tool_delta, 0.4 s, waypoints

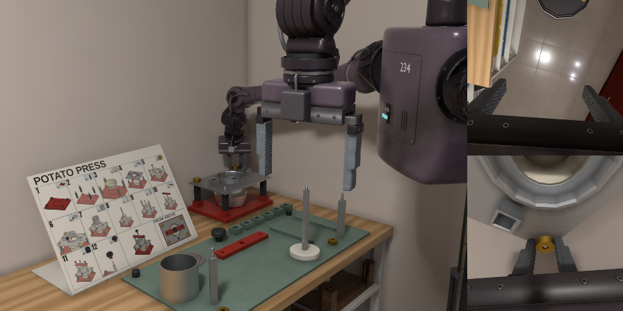R 2 492 1696, 2 90 44, -100 1 3, 27. L 93 192 622, 0 100 0, 84 0 -55, 110. Base. Camera 615, 0 26 97, 100 1 0

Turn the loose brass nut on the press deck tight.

R501500502500500501513 L501501500499500500500 B500500500
